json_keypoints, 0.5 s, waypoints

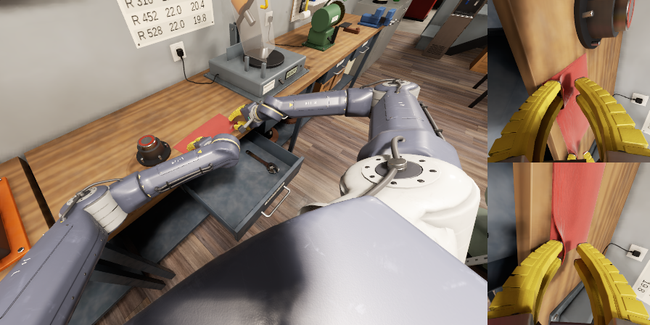R 643 -404 932, 75 24 -62, 59 19 78, 21. L 580 -168 933, 77 16 -61, 60 12 79, 21. Camera 80 -44 1477, 49 -36 -79, -59 -81 0
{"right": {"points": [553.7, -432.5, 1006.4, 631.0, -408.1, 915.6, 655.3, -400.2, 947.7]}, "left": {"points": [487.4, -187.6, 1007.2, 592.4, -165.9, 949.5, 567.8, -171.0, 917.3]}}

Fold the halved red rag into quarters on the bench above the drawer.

{"right": {"points": [517.9, -440.0, 1024.9, 583.4, -419.5, 918.3, 631.5, -403.8, 981.9]}, "left": {"points": [451.7, -195.1, 1024.0, 568.7, -170.5, 982.3, 520.0, -180.6, 918.3]}}
